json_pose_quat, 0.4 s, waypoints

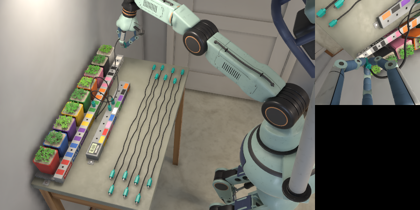R 636 -306 1005, 18 10 -98, 88 43 21, 7, tips 0 -13 144, 9 5 144, -10 5 144. Base. Camera 214 810 1909, 16 -65 -74, -97 -23 0
{"arm": {"position": [0.636, -0.306, 1.005], "rotation": [0.051, 0.524, 0.845, 0.090], "gripper": 0.007, "thumb": [0.000, -0.013, 0.144], "index": [0.009, 0.005, 0.144], "middle": [-0.010, 0.005, 0.144]}, "base": [0.000, 0.000, 0.000]}

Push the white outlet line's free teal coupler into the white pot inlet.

{"arm": {"position": [0.676, -0.320, 0.985], "rotation": [0.127, 0.666, 0.721, 0.140], "gripper": 0.037, "thumb": [0.000, 0.016, 0.122], "index": [-0.028, -0.014, 0.106], "middle": [0.028, -0.015, 0.107]}}
